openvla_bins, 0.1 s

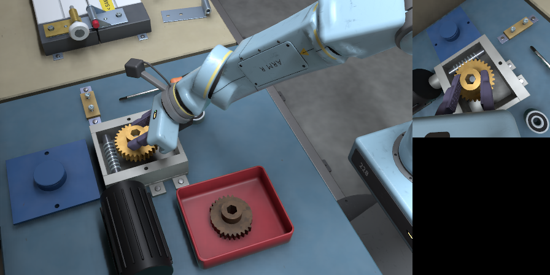R -120 -19 815, -75 38 53, 5 -78 62, 34. Camera 698, 0 -62 -78

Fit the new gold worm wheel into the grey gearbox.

128 131 132 128 128 128 74
